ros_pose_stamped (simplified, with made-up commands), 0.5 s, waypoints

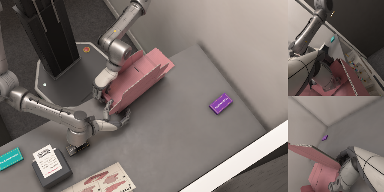R 591 -128 920, -40 89 -23, 86 28 -43, 64, tips 12 11 134, 25 91 135, 6 91 135, -11 92 131. L 489 -126 892, 24 -15 -96, 11 99 -13, 20, tips 16 -35 132, 25 -71 134, 6 -72 134, -11 -73 131. Base. Camera 951 -451 2170, -23 32 -92, 74 68 5
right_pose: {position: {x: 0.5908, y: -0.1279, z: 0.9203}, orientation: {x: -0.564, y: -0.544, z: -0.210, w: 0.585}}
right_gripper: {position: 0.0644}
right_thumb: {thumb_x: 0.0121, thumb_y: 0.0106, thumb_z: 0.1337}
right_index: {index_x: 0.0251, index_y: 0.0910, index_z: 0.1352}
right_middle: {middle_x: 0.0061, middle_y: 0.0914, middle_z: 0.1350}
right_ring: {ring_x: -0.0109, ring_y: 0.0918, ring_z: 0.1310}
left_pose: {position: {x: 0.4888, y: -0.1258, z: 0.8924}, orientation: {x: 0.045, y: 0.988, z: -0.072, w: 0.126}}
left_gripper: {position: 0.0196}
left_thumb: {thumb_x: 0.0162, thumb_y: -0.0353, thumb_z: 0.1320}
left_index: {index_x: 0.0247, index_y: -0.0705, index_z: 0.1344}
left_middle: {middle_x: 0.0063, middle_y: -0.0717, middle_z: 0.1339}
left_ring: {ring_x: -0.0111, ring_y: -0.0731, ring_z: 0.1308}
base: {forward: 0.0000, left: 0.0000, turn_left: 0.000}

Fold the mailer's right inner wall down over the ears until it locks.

right_pose: {position: {x: 0.5912, y: -0.1309, z: 0.9202}, orientation: {x: -0.561, y: -0.548, z: -0.211, w: 0.584}}
right_gripper: {position: 0.0630}
right_thumb: {thumb_x: 0.0120, thumb_y: 0.0125, thumb_z: 0.1347}
right_index: {index_x: 0.0251, index_y: 0.0914, index_z: 0.1359}
right_middle: {middle_x: 0.0060, middle_y: 0.0915, middle_z: 0.1350}
right_ring: {ring_x: -0.0109, ring_y: 0.0922, ring_z: 0.1310}
left_pose: {position: {x: 0.4900, y: -0.1286, z: 0.8923}, orientation: {x: 0.049, y: 0.989, z: -0.071, w: 0.120}}
left_gripper: {position: 0.0049}
left_thumb: {thumb_x: 0.0142, thumb_y: -0.0637, thumb_z: 0.1208}
left_index: {index_x: 0.0226, index_y: -0.0503, index_z: 0.1274}
left_middle: {middle_x: 0.0065, middle_y: -0.0604, middle_z: 0.1309}
left_ring: {ring_x: -0.0112, ring_y: -0.0687, ring_z: 0.1298}
base: {forward: -0.0001, left: -0.0002, turn_left: -0.001}
